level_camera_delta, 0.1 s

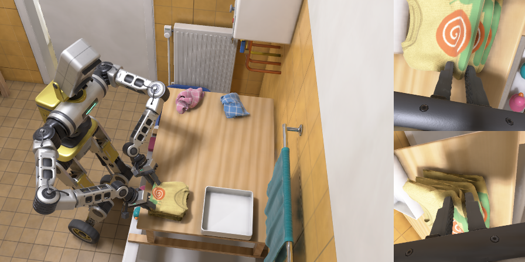R -140 1599 838, 58 81 6, -81 57 9, 20. L -127 1599 961, 52 79 -33, -82 57 9, 20. Base. Camera 2484, 3 78 62, 100 -4 0

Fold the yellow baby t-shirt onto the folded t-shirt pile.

R498498500500500500500 L499498500500500500500 B500500500
